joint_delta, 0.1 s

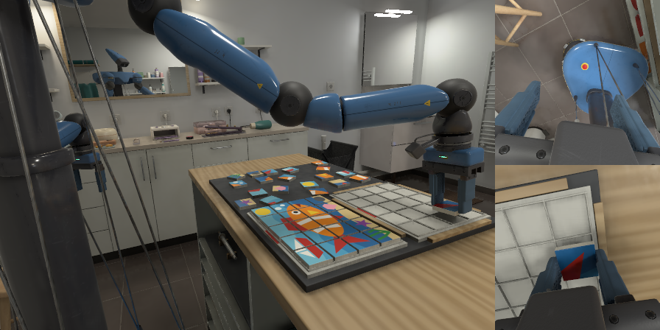R joints 86 47 50 -1 -91 -32, 124 -842 918, -2 -9 -100, -81 -58 6, 47. L joints 1 -32 140 0 -109 -1, 235 217 881, 0 0 -100, 0 -100 0, 94. Torso joints 702. Base. Camera -527 -567 1172, 94 25 -25, 25 -97 -6

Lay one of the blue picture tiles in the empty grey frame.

R498503481498518502489 L499500500500500501500 B500500500
